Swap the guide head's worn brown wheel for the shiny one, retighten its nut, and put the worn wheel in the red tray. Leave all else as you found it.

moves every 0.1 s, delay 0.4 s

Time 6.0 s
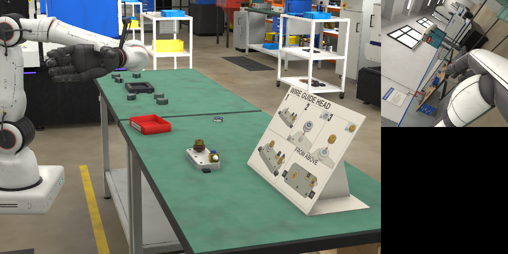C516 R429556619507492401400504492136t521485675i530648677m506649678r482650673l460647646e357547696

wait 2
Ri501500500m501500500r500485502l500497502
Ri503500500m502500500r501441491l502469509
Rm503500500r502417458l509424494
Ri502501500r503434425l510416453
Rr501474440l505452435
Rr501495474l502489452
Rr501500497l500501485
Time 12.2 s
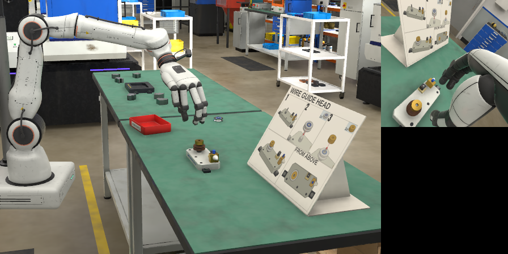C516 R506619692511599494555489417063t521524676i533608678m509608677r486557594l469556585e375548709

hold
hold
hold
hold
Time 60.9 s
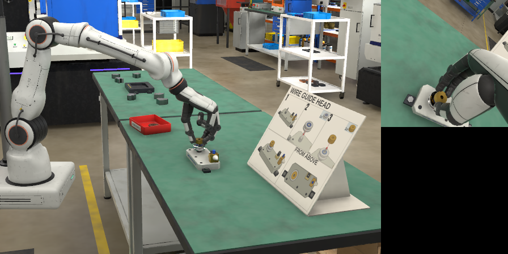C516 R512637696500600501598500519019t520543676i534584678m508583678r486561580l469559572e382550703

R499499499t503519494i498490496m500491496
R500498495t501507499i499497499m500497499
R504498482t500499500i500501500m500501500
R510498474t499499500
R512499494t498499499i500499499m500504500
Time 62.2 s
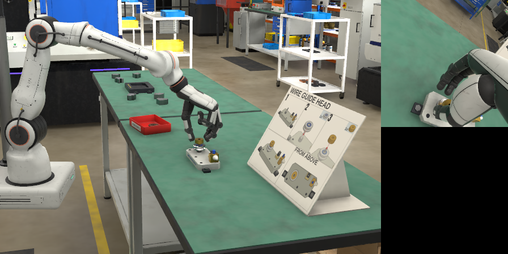C516 R511637704500600500598500517030t520539677i533591678m508591678r486561585l469555576e381550704

R523502479i498490498m500490497r500499502l500500502
R521501509i499491498m500499499l500500502
R512499532i500498500m500502501r500499502l501500502
R494498540i500501500l501500502
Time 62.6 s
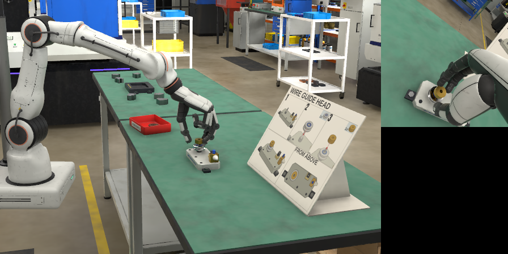C516 R510636692501600500598499518033t522542676i535601680m509593679r486560588l470555579e378549703

R480499539t509505500r500499502l500500502
R474499519t517512500i500501500l500501502
R475499490t505506500r500499501
R487499466t500501500r500499501
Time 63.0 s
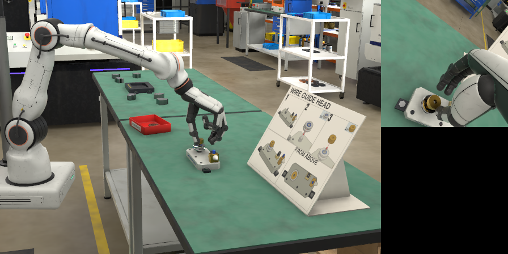C516 R516637696499600499598501518034t508535676i534590678m509590678r486559591l470555582e386551702

R503500455t498499500
R515502462m498485496
R522502479i497490499m499490497
R520501509i498492498m500499499
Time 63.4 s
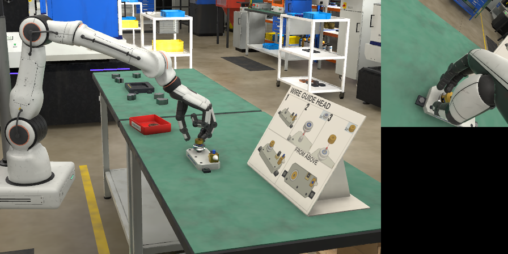C516 R507636701501600500598499518031t524543677i534591678m511600681r486558593l470556584e376548705

R512499533i500499500
R495498541m500502501
R480499538
R474499518t515513499
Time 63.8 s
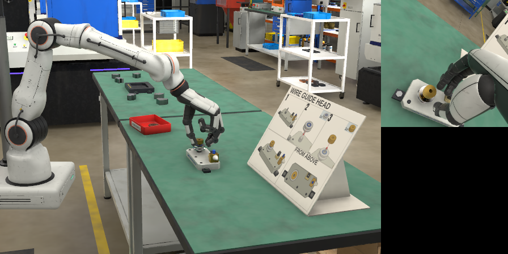C516 R515637689500600501598500518026t522542677i533591678m509589677r486557593l470556584e384550701

R475499490t505506499
R488499467t500501500
R502500458t498499500
R509503478m498485496
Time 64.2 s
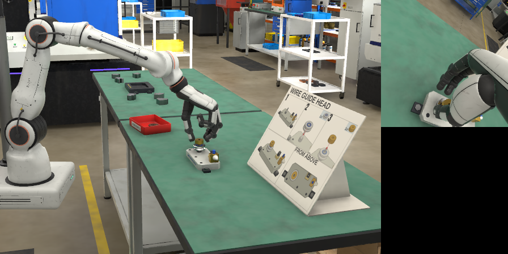C516 R511637704500600500598500518029t521540677i534591678m509591678r486557593l470556584e381549704

R511503504m499488496
R507501512i498490498m500498499
Rm501502500
Ri500499500
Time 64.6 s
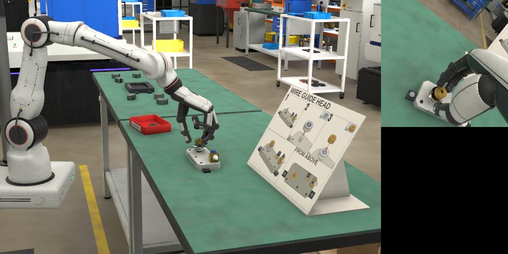C516 R509636693501600500598499518033t522542676i536600680m509594679r486557593l470556584e378549703

R499499500i500501500
R500499497
R505499483i500501500
R511499474
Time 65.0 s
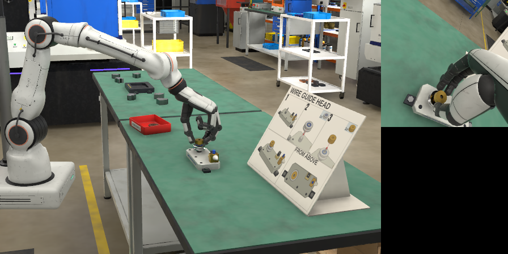C516 R512637696500600500598500518026t521542676i533589678m509590677r486557593l470556584e381550703

R513500496
R509500527
R494499541
R480499538t510505500
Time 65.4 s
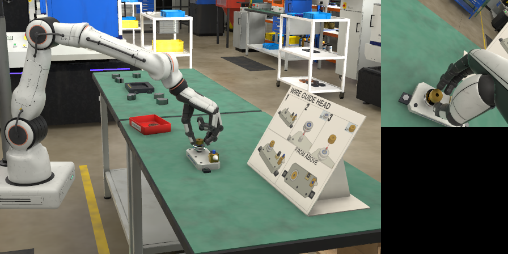C516 R514637690500600500598500518027t521542676i534590678m509591677r486557593l470556584e384551701

R474499519t517513500
R475499491t506507499
R487499467t500501500
R502500456t498499500m499495499
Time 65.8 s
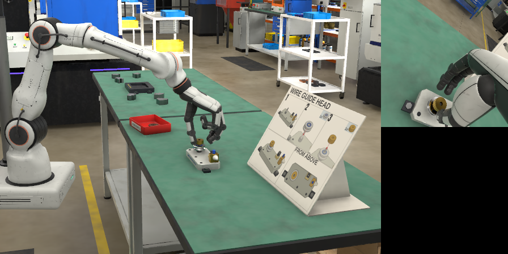C516 R514637700499600500598501518037t513532677i534591678m509591677r486557593l470556584e385550703

R515502463m497485496
R522503479i497490498m498490497
R520501509t499499500i498492498m500499500
R511499533i500499500m501502501
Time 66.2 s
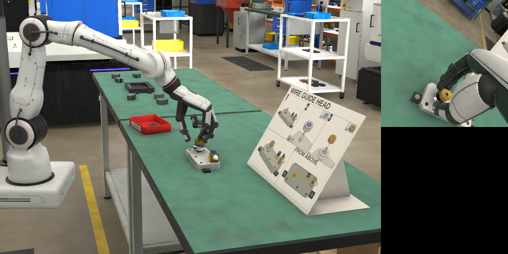C516 R508637696501600500598499518034t523543676i535595679m511603681r486557593l470556584e376548704

R495498541
R480499538t509505500
R474499519t517512500
R475500491t506507499
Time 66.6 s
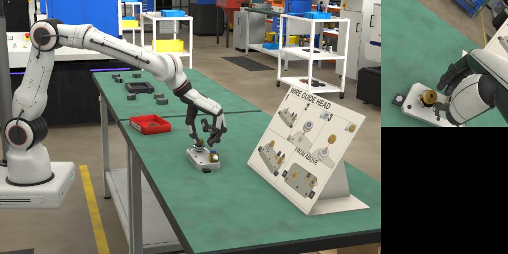C516 R516638692499600500598501518028t518540677i533589678m509589677r486557593l470556584e386551701

R487499467t500501500
R502500455t498499500m499496499
R515503462m497485496
R523503478t499499500m498488496
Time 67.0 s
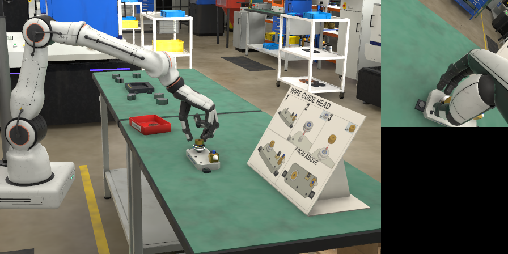C516 R509637703500600499598500518027t523542677i534590678m509591678r486557593l470556584e379549705

R520501509i498492498m500498499
R511499532i500499500m500502501
R495498540
R480499538t509505500
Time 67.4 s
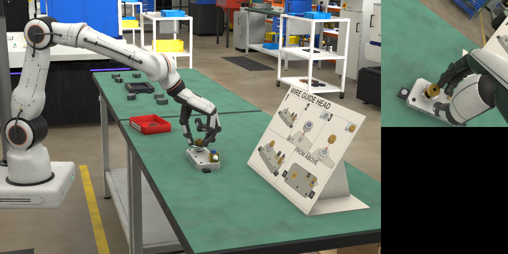C516 R512638689500600501598500518028t522542677i534593679m509590678r486557593l470556584e381550702

R474499519t515513499
R475499490t505506499
R487499466t500501500
R502500454t498499500m500495498
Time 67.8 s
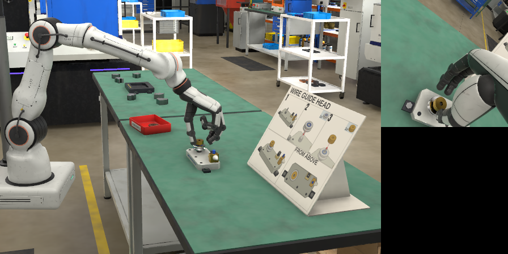C516 R514638700499600500598501518036t514533677i534590678m508590678r486557593l470556584e385550703

R516503461m499485496
R523503479i497490498m500490497
R520501509i498492498m500499500
R511499532i500499499
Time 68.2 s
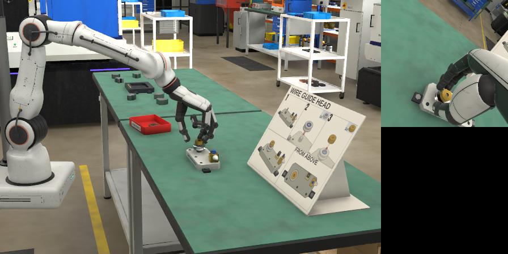C516 R508637696501600500598499518035t523543676i535594679m510603681r486557593l470556584e376548704

R495498540i500501500m500502500
R480499538t509505500m500501500
R474499520t516512500m500501500
R475499491
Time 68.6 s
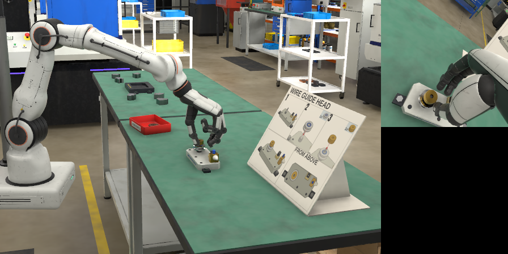C516 R517638694499600500598501518031t513537676i533589678m509590678r486557593l470556584e386551702

R488499466t500501500
R501500457
R510502475t498499500m497486496
R512502501t499499500m498485496
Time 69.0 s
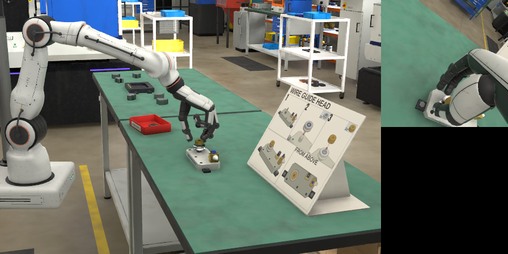C516 R508638702501600500598500518028t523543677i534591678m510595679r486557593l470556584e376548705

R508501510i497491498m499496499
R502499505i499495499m500501501
Ri500499500
Ri500501500
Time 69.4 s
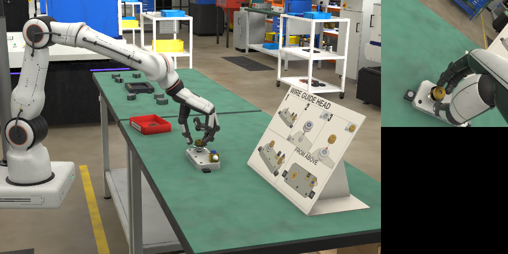C516 R511638695500600501598500518028t522542677i534594679m509589677r486557593l470556584e381549703

R500500497m500501500
R506499483i500501500
R511499474
R512499496
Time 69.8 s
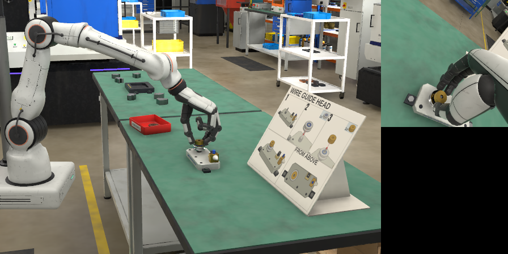C516 R512638696500600500598500518027t521542677i533590678m509590678r486557593l470556584e381550703

R508500527
R495499540
R480499539t508505500
R472499522t519509500
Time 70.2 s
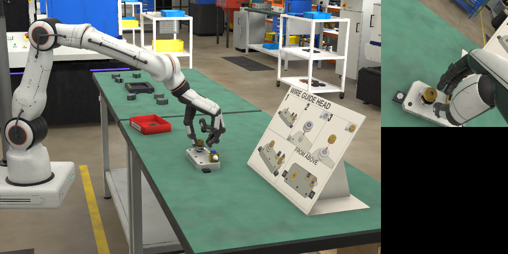C516 R515638689500600500598500517028t521542677i533591678m509591678r486557593l470556584e385551701

R475498492t509508499
R488499468t501501500
R501500459t498499500
R509502477m498485496
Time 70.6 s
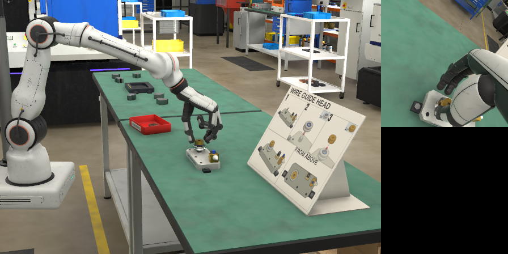C516 R511638703500600500598500518030t519540677i533591678m509591678r486557593l470556584e382550704

R512501502i497493499m499486496
R508500511i497490498m500497499
Ri499495499m500501500
Ri501500500m500503501
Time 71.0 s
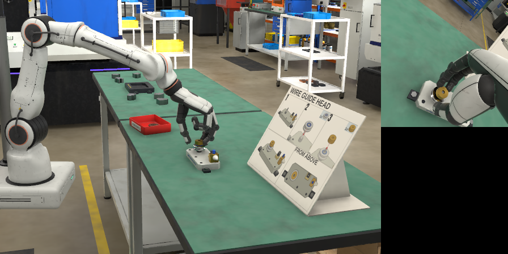C516 R509638694501600501598499519034t522542676i536600680m509596679r486557593l470556584e378549703

hold
hold
Ri500501500
Rt500504500i500495500m500495500
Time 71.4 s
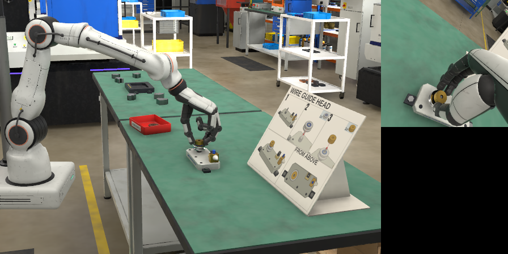C516 R512638696500600500598500518026t521542676i533589678m509589677r486557593l470556584e382550703

Ri500495500
Rt500499500i500495500m500495500
Rt500501500i499499500m500499500
Rt502517496i498493498m500493497r500500498l500500499
Rt503533489i497486495m499486493r500500496l501500496
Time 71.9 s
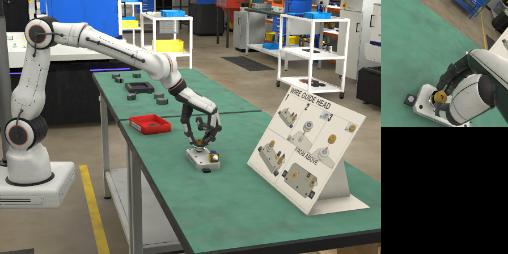C516 R512638696500600500598500518024t521543677i534588678m509588678r486557593l470556584e381550703

Rt505543482i497480492m499481490r500500496
Ri497480492r500500496l501501496
R500499500500504500500i497479492m499481491r500500496l501501496
R500499500500512500500r499501496
R500499500500518500500r499501496l500501497
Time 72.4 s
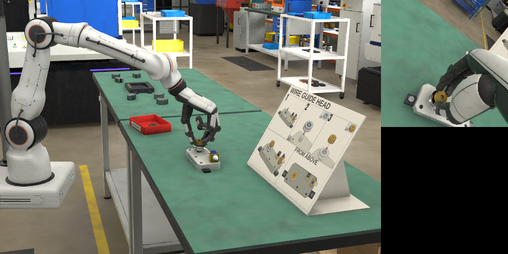C516 R512638696500600500598500518019t521545676i533586678m508585677r486557590l470556582e381550703

R500499500499521500500m500480491r500501496l500501497
R500499500499523500500
R500499500499523500500t510541483i495482493r500501497l500501497
R500499500499524500500
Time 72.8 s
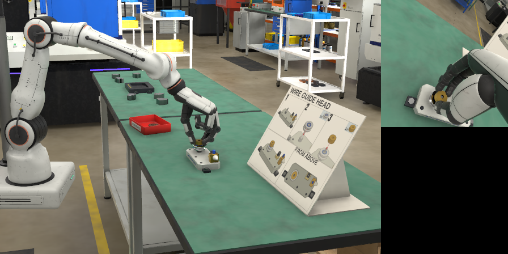C516 R512638696500600501600500506018t519546676i535584678m508586677r486558585l470557577e380549704

R500499499499525500500t515540483m499478490r499502498l500501498
R500499499499528500500
R500499499498531500500t517540483i495482493r499502499
R500499499498532501500t520540483m498477489
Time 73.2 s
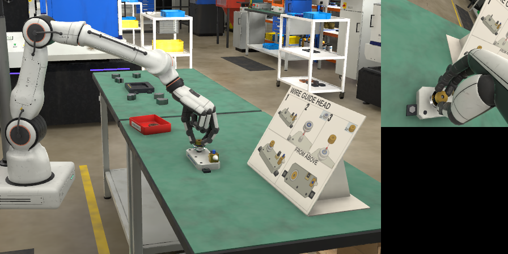C516 R512638697500600501596501472016t514547675i536583677m509587678r486558581l469558573e378549706

R500499499499532501500
R500499500499532501500t523541483
R500499499499530501500
R500499500500518501500t526540483i494482492
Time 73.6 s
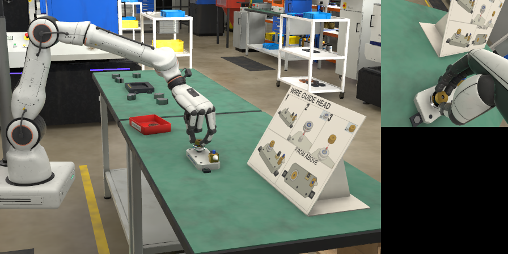C516 R512638696501600501575500434016t510547675i536582677m510587678r486560580l469559572e381549708

R501498501500506501500t528540483i494480492
hold
Rt529541482
Rt518530490i496485494m498487494
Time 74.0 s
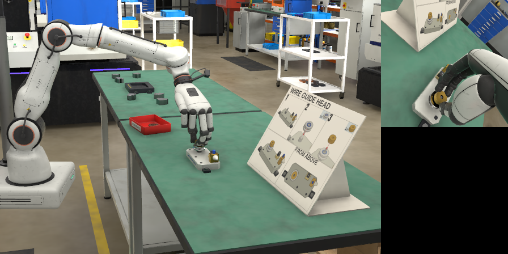C516 R512638696501600500540500408013t509548674i535583677m510584677r485561580l469559572e392553711

Rt506509498i499495498m499496498
Rt500499500i500501500m501501500
R501497502t501498500m501502500
Rt502498500i500502500m501502500
R500497501t502498500i500502500
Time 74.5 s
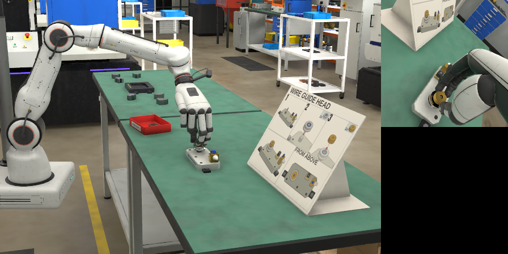C516 R511638696501600500539500408014t509548674i535584678m509583677r485561580l469559572e393553711

R500495500t504495501i500506500m500505500r500499502l500499502
R499486500t509488501i499511500m499512499r500499505l501498505
R497477500t510485501i499515500m499518499r500499505l500498504
R491471500500500496500t507484501i499517500m499517500r500498509l501498507
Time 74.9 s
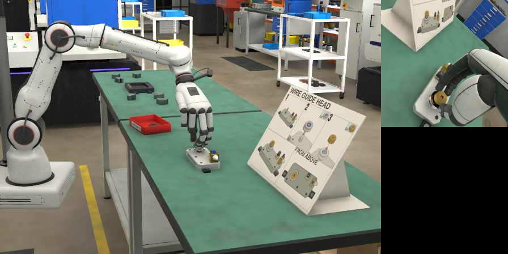C516 R512638696500600500539500408020t508545674i535586678m510587678r485561580l469559572e393554712

R484470501500500491500t503489501i499513500l501499505
R476468501499500487500t501494501m500504501r500499507l501500504
R470466501499500484500t501498500i500502500r500500503l501500502
R468466502499500483500r500500502l500500503
